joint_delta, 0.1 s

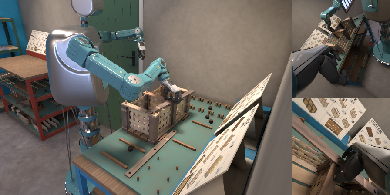R joints 63 33 -67 101 29 -110 103, 516 -230 176, -1 0 -100, 62 -79 0, 23, tips 16 20 106, 16 73 107, 6 44 74. L joints 50 77 -39 104 113 -78 -55, 401 351 280, 0 0 -100, -24 97 0, 25, tips 17 -19 107, 17 -75 107, 6 -43 74. Torso joints 374. Base. Camera 239 -1161 655, 12 90 -43, 99 -13 2

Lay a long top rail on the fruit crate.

R500500500500500501500501t500500500i500499500m500500500 L500500500500500500500499t500500500i500500500m500500499
